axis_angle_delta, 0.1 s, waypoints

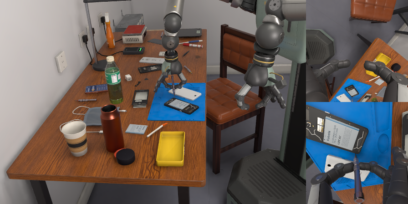R 496 -238 61, -3 -4 -100, 76 -65 0, 5, tips 0 -13 129, 23 81 144, 0 10 131, -23 81 144. L 473 287 217, 18 1 -98, 98 -2 18, 26, tips 0 23 129, 23 -102 129, 0 -21 131, -23 -102 129. Base. Camera 1066 995 770, -30 -81 -49, -92 39 -8

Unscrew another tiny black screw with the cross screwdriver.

right position: 0.0 0.0 0.6; rotation: 0.00 0.00 -1.00 12.5; gripper: 0.0; thumb: 0.0 2.1 -1.6; index: 0.0 0.1 0.0; middle: 0.0 -3.3 -3.4; ring: 0.0 0.1 0.0
left position: 0.0 -0.1 0.0; rotation: -0.92 0.37 0.11 0.7; gripper: 2.7; thumb: 0.0 0.1 0.0; index: 0.0 0.0 0.0; middle: 0.0 0.0 0.0
base: 0.0 0.0 0.0
